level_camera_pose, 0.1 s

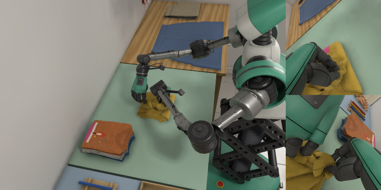R -53 992 1010, 0 100 0, -24 0 -97, 0, tips 17 39 124, 24 52 126, 2 47 126, -13 47 122, -27 49 110. L 67 994 987, 0 100 0, -25 0 -97, 0, tips 14 -37 125, 20 -51 126, 4 -49 125, -13 -47 122, -27 -49 109. Base. Camera 1067, -4 68 73, 100 6 0
R487748503500600500476500403000t500500500i500500500m500500500r500500500l500500500 L517749497500600500475500403000t500500500i500500500m500500500r500500500l500500500 B500500500

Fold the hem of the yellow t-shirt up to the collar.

R486752502499600500476500403000t502529486i495483491m503491495l500501500 L516752496500600500475500403000t504468485i499519491m501507496
